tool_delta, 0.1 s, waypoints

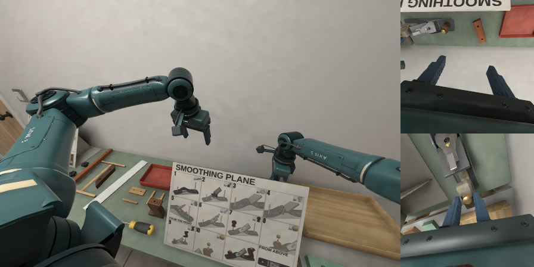R 310 471 376, 0 100 0, 41 0 91, 25. L -14 265 400, 16 94 30, -88 0 48, 81. Base. Camera 597, 0 53 85, 100 0 0

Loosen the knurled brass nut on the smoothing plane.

R500500500500500559500 L500500500501501501500 B499500500
